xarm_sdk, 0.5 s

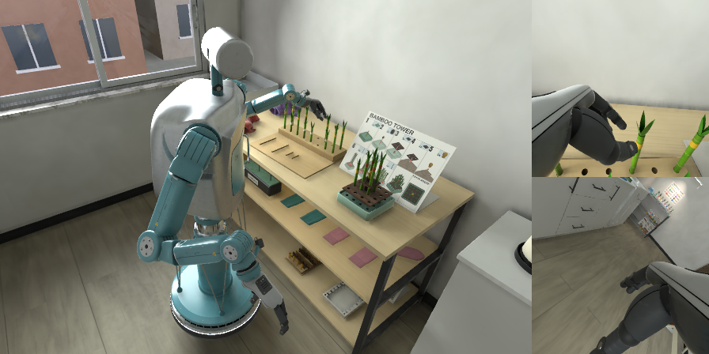R 324 -502 58, 0 -1 -100, 82 -58 0, 96, tips 15 -12 123, 21 106 124, 4 106 125. L 457 563 174, 64 -29 -71, -42 -91 0, 13, tips 16 -27 124, 16 -66 126, 6 -44 74. Base. Camera 372 -1024 879, -10 81 -57, 99 14 2
right.set_servo_cartesian([323.5, -502.0, 57.9, 179.9, 0.5, 54.7])
right.set_gripper_position(850)
right.move_thumb(15.0, -12.1, 123.1)
right.move_index(21.2, 105.7, 124.2)
right.move_middle(4.0, 106.3, 125.3)
left.set_servo_cartesian([456.6, 562.7, 173.8, 180.0, -45.0, -24.6])
left.set_gripper_position(113)
left.move_thumb(15.6, -27.2, 124.3)
left.move_index(15.6, -66.1, 125.8)
left.move_middle(6.4, -43.8, 74.2)
base.move(0.0, 0.0, 0.0)

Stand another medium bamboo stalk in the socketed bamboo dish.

right.set_servo_cartesian([323.5, -502.0, 57.8, 180.0, 0.5, 54.6])
right.move_thumb(15.0, -12.0, 123.1)
right.move_index(21.2, 105.6, 124.3)
left.set_servo_cartesian([477.9, 553.3, 154.7, 180.0, -45.0, -24.5])
left.set_gripper_position(110)
left.move_thumb(15.7, -26.6, 124.3)
left.move_index(15.5, -65.9, 125.8)
left.move_middle(6.4, -43.9, 74.3)
